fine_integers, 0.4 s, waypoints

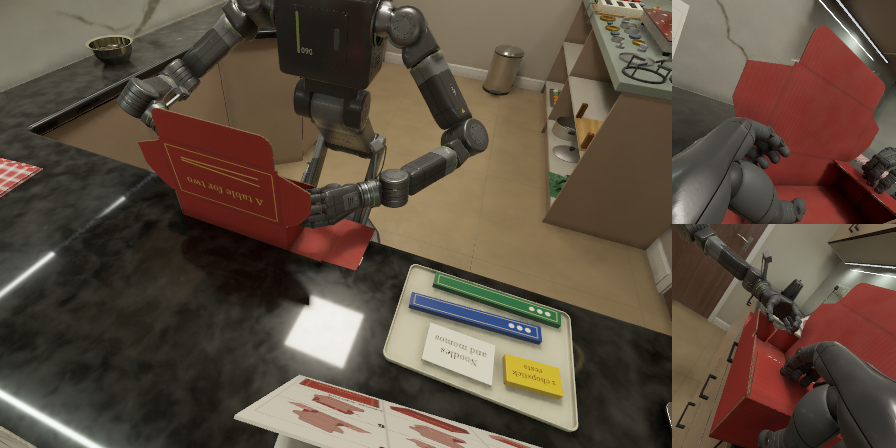R 483 -120 77, 8 42 -91, 16 89 43, 68, tips 15 6 124, 21 88 125, 4 90 125, -12 87 121, -27 86 110. L 510 133 89, 10 -95 -29, -95 0 -32, 50, tips 15 -14 124, 21 -79 126, 4 -80 125, -13 -80 122, -28 -82 109. Base. Camera 1055 417 621, -67 -23 -71, -37 93 4
48346,-11977,7659,2758,30118,6720,6765,1542,594,12436,2098,8750,12529,388,8968,12534,-1223,8745,12118,-2682,8603,11006,51021,13277,8910,13056,-16646,13237,5011,1479,-1430,12438,2119,-7926,12554,391,-7957,12522,-1287,-7989,12159,-2770,-8177,10886,0,0,0

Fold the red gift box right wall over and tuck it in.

48323,-11739,7020,2638,30701,6432,5315,1547,1380,12435,2086,7984,12528,365,8235,12506,-1221,7908,12118,-2728,8584,10893,51009,13162,8105,13070,-16558,13105,5372,1081,-1030,12438,2121,-7911,12553,390,-7967,12525,-1614,-7888,12146,-2644,-8143,10877,-3,-4,-2
